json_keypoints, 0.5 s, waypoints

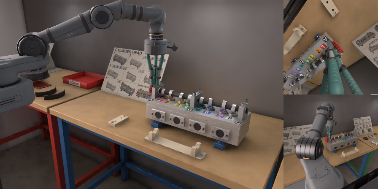R 611 -308 1012, -1 0 -100, 1 100 0, 12. Base. Camera -324 -922 1359, 76 56 -34, 59 -80 0
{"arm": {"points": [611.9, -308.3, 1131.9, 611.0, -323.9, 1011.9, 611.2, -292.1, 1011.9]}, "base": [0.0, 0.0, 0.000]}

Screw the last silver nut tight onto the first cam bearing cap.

{"arm": {"points": [611.4, -308.2, 1132.0, 595.6, -325.6, 1012.0, 626.1, -290.2, 1012.0]}}
